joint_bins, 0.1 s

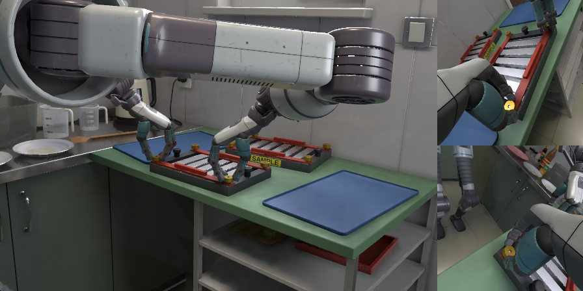R joints 113 50 -103 109 118 -61 -76, 566 -123 57, -1 -1 -100, -52 86 0, 16, tips 18 40 152, 31 78 154, 5 75 153. L joints 99 67 -94 136 43 -53 46, 533 160 56, 0 1 -100, -82 58 1, 17, tips 21 -39 152, 30 -77 154, 5 -76 153. Torso joints 434. Base. Camera -315 -945 477, 69 67 -27, 71 -71 2

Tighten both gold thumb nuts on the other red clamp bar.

130 133 125 135 116 143 156 3 128 126 129 128 129 129 129 128 129 133 128 124 122 153 139 89 4 128 129 129 128 128 129 128 127 129 128 128 128 128
